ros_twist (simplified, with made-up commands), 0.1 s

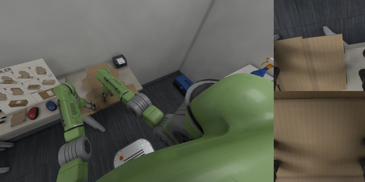R 563 -39 795, 1 0 -100, 0 100 0, 126, tips 19 -74 146, 18 74 147, -18 74 147, -18 -74 147. L 525 184 810, 0 3 -100, 20 98 3, 126, tips 18 74 147, 18 -74 147, -18 -73 147, -18 74 147. Base. Camera 95 -32 1484, 50 -26 -83, -46 -89 0

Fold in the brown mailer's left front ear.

right_twist: {linear: {x: 0.000, y: 0.000, z: 0.000}, angular: {x: 0.00, y: 0.00, z: 0.00}}
right_gripper: {position: 0.117}
right_thumb: {thumb_x: 0.000, thumb_y: 0.000, thumb_z: 0.000}
right_index: {index_x: 0.000, index_y: 0.000, index_z: 0.000}
right_middle: {middle_x: 0.000, middle_y: 0.000, middle_z: 0.000}
right_ring: {ring_x: 0.000, ring_y: 0.000, ring_z: 0.000}
left_twist: {linear: {x: -0.056, y: -0.126, z: -0.012}, angular: {x: -0.04, y: -0.07, z: 0.47}}
left_gripper: {position: 0.126}
left_thumb: {thumb_x: 0.000, thumb_y: 0.000, thumb_z: 0.000}
left_index: {index_x: 0.000, index_y: 0.000, index_z: 0.000}
left_middle: {middle_x: 0.000, middle_y: 0.000, middle_z: 0.000}
left_ring: {ring_x: 0.000, ring_y: 0.000, ring_z: 0.000}
cmd_vel: {linear: {x: 0.000, y: 0.000}, angular: {z: 0.00}}
